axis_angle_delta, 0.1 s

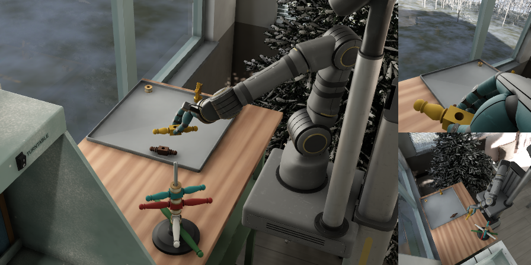R 396 133 229, 50 27 -83, 49 -87 1, 15, tips 13 26 104, 16 54 105, 3 55 105. Base. Camera -125 1257 1149, 30 -74 -60, -92 -39 2

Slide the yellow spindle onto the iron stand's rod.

position: -3.0 6.4 3.4; rotation: 0.01 0.03 1.00 5.2; gripper: 0.0; thumb: 0.3 2.3 -1.0; index: 0.0 -1.7 -0.7; middle: 0.1 -0.7 -0.3
